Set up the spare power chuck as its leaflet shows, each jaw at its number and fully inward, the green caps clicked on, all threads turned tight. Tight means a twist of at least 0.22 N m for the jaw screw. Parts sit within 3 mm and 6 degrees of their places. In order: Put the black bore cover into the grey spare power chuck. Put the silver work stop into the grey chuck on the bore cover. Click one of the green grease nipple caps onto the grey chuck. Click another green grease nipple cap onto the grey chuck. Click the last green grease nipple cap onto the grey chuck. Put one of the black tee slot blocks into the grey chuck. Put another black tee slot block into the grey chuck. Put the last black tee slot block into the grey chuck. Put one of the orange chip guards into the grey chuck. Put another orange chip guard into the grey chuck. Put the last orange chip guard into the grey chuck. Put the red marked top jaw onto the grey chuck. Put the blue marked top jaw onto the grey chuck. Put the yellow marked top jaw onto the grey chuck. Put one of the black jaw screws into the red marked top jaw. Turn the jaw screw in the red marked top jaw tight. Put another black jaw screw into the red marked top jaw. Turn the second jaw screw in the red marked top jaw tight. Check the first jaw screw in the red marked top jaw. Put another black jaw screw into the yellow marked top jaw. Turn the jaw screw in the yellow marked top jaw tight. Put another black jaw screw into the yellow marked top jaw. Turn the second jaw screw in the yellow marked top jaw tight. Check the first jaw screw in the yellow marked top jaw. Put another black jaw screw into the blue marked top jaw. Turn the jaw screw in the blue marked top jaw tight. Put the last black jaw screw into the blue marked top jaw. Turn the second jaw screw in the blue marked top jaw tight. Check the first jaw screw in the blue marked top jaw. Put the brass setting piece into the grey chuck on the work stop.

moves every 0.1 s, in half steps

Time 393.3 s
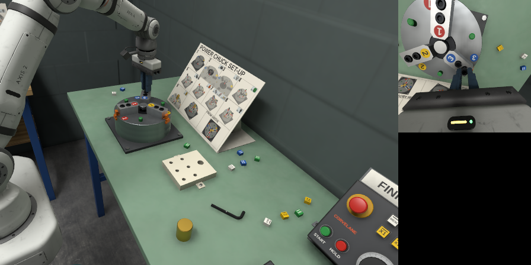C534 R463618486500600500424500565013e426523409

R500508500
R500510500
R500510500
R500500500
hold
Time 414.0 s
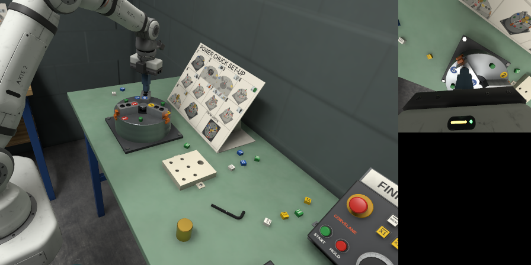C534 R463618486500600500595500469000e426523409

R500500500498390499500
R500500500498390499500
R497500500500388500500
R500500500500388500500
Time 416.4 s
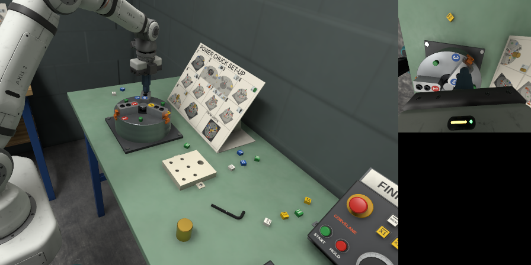C534 R463619486500600501577500564000e426523409

R499520502499612502500
R502520501499614502500
R502520501499614502500
R502520501500614500500
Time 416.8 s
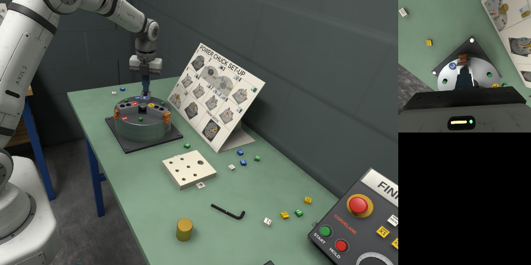C534 R463619486500600500599500486000e426523410

R502520501500614500500
R502520501499614502500
R502520501499614502500
R502520501500614500500
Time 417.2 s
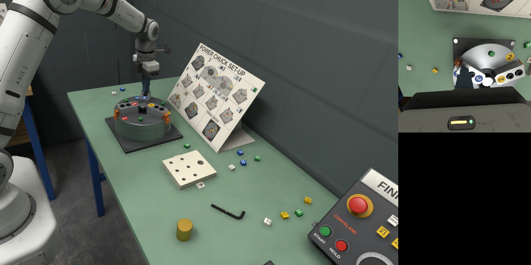C534 R463619486500600500556500417000e426523410

R502520501500612500500
R502520501500612500500
R503520500500614500500
R503520500500614500500
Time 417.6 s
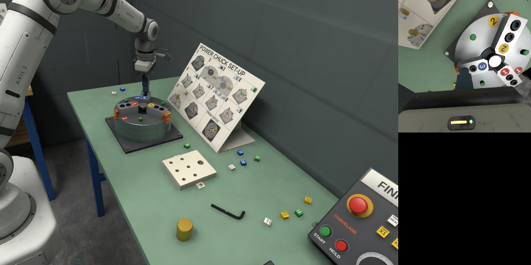C534 R463619486501600500476500403000e426523410

R503520500499614502500
R503520500499614502500
R501520498500614500500
R501520498500614500500
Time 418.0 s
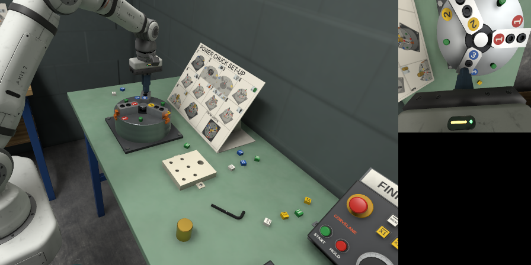C534 R463619486500600500412501452000e426523410

R501520498499614502500
R501520498499606502500
R501520498499566502500
R501518498500526500500
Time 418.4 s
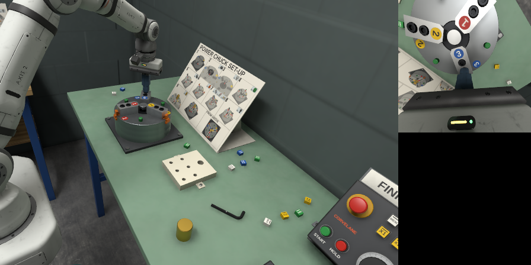C534 R463619486500600501402500519000e426523410

hold
hold
R501508498
R501498498497492500500
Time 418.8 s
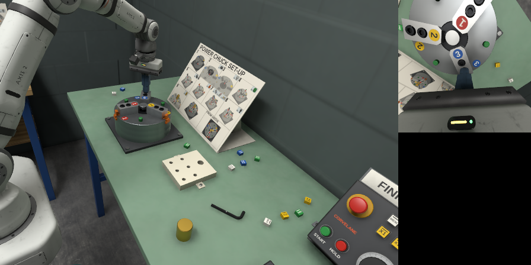C534 R463619486500600501402500522000e426523409

R501494498497452500500
R500496500500410500500
R498498499500392500500
R500500500500386500500
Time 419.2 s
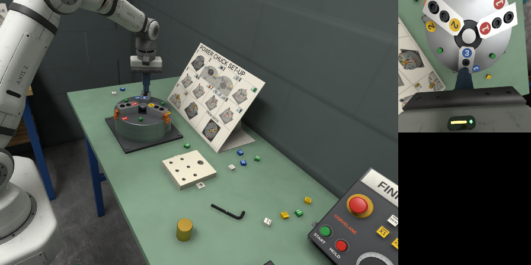C534 R463619486500600500406500467000e426523409

R500500500500384500500
R500500500500386500500
R500500500500386500500
R500500500500386500500
